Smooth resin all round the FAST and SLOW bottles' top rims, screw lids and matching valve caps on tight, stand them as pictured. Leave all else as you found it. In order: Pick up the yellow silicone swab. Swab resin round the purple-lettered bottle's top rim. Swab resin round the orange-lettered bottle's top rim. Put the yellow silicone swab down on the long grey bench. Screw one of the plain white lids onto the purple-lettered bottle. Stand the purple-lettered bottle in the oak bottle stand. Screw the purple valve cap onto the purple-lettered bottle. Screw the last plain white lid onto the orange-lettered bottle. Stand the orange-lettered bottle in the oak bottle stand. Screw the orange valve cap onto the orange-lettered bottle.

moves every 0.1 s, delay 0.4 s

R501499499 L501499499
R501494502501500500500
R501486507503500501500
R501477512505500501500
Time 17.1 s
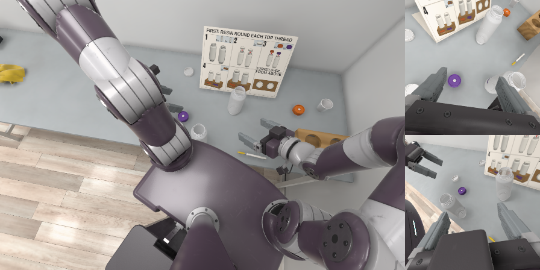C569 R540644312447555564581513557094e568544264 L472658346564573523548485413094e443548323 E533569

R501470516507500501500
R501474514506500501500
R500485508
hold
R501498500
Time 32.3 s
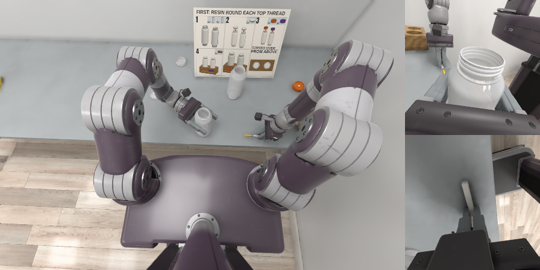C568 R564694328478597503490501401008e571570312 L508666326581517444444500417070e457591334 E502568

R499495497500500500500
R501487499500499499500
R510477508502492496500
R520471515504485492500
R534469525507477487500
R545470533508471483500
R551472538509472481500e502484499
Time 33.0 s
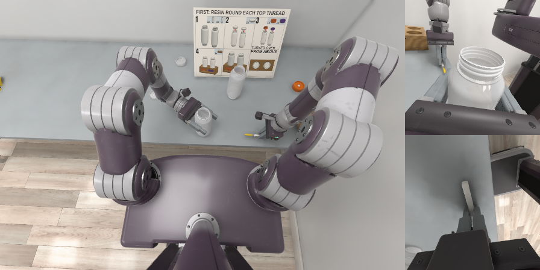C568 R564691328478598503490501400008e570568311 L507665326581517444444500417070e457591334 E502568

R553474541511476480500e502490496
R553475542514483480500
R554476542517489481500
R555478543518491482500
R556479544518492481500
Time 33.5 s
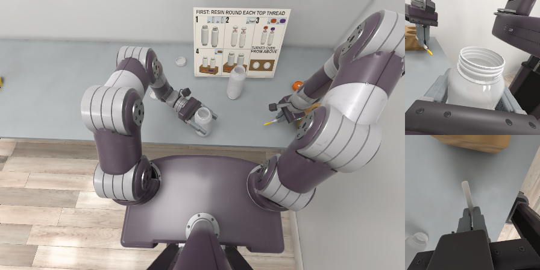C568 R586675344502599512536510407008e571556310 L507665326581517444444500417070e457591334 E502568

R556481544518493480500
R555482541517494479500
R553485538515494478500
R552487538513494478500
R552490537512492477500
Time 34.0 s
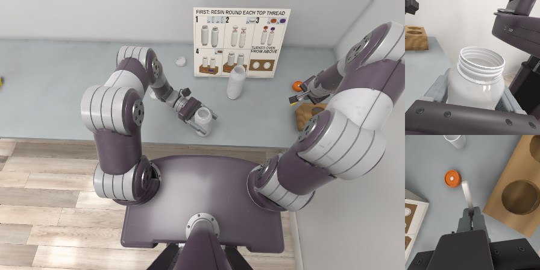C568 R613664367528586542558520421008e574558307 L507665326581517444444500417070e457591334 E502568

R550492538511488475500
R541495532509487477500
R529497523507488483500
R516497512504492489500
hold
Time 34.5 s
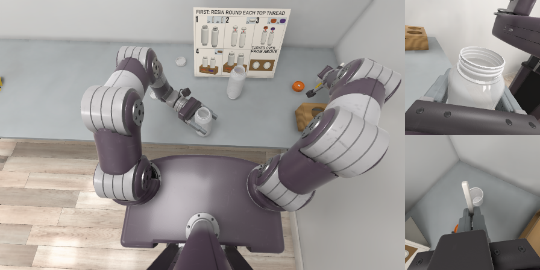C568 R638659387547562563573514433008e580577308 L507665327581517444444500417070e457591334 E502568

R500498499
hold
hold
hold
hold
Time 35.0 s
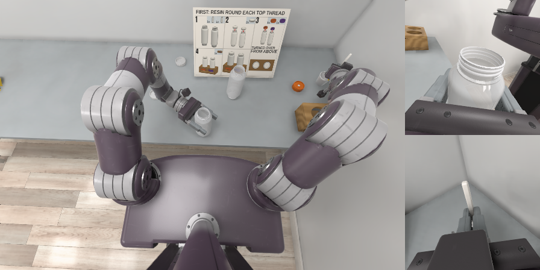C568 R651658397549543576584499447008e588589312 L507665326581517444444500417070e457591334 E502568

R499498499
hold
hold
R498497499
hold
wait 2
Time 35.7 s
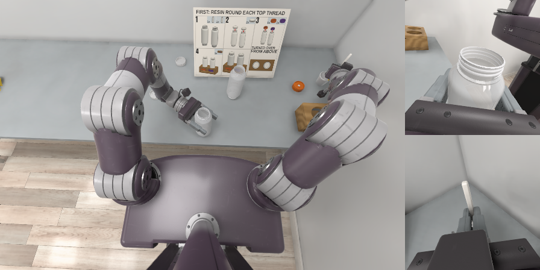C568 R651658397549543576584499446008e588589312 L507665326581517444444500417070e457591334 E502568

R500500504
R502502510
R503507516
R504514518501500500500
R502521514
R500526506
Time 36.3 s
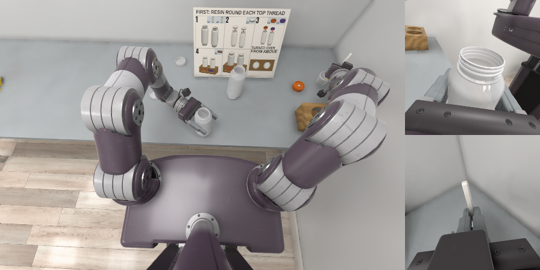C568 R651658398549543576584499446008e588590312 L507665326581517444444500417070e457591334 E502568

R499526500
R499523498
R498516498500500500500
R498508499
R499502500
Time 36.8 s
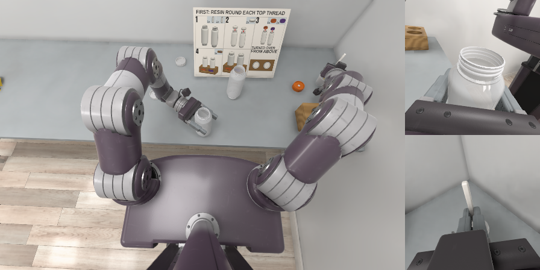C568 R653667405549542576584500446008e590601317 L507665326581517444444500417070e457591334 E502568

hold
hold
hold
R499492498
R499485498
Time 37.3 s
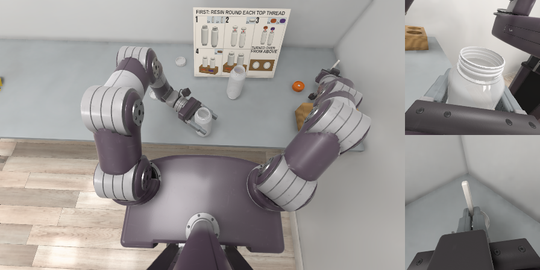C568 R653675406549542576584500446008e590608318 L507665326581517444444500417070e457591334 E502568

R499474499
R497467499500499500500
R487466495498495501500
R475470489496490501500
R458476482493483502500
R443483475491476503500
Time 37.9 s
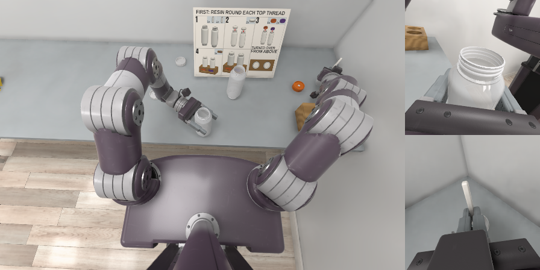C568 R653670405549542576584500446008e590603317 L507665326581517444443500417070e457591334 E502568

R434487471491472504500
R433489470492471505500
R433488469493471504500
R432488469494470504500
R431487468495469504500
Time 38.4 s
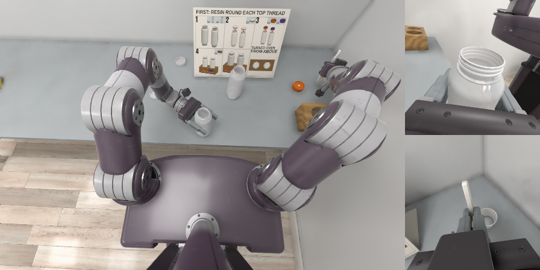C568 R637656399531550581594497466008e587580312 L507665326581517444443500418070e457591334 E502568

R432487467497469505500
R433486467498470505500
R433486466499470506500
R434485466501470506500
R434485465502469507500
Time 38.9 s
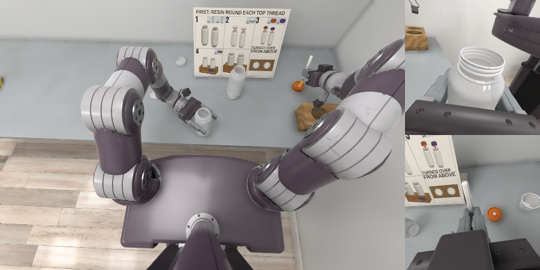C568 R603650383486560579599501517008e582562304 L507665326581517444443500418070e457591334 E502568

R435484465503470507500
R436483465504471508500
R436483465505471509500e486499501
R437483464506471510500
R437483464507472511500
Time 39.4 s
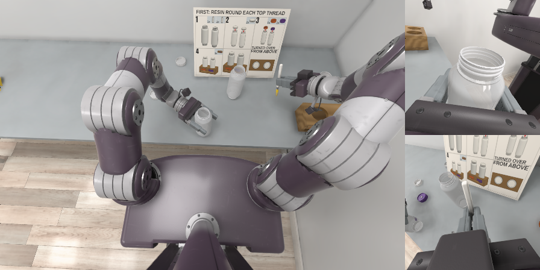C568 R570643366444558560577508564008e576554299 L507665327581517444443500418070e457591334 E502568

R438482464507473512500
R440483464508474513500
R444485466508476513500
R455492472506481511500
R467499480504487508500
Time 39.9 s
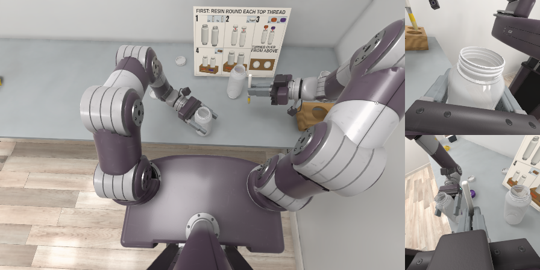C568 R537634348414543528535509593008e568551300 L508664327581517444444500417070e457590334 E502568

R482503488503493505500
R493505495
hold
R499501499
hold
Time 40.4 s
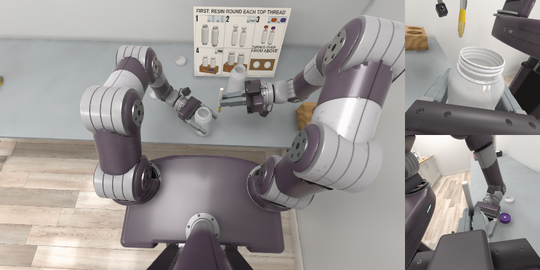C568 R511629333403525498498501600008e560554305 L508664327581517444444500417070e458590334 E502568

hold
hold
hold
R501500499
R501501499
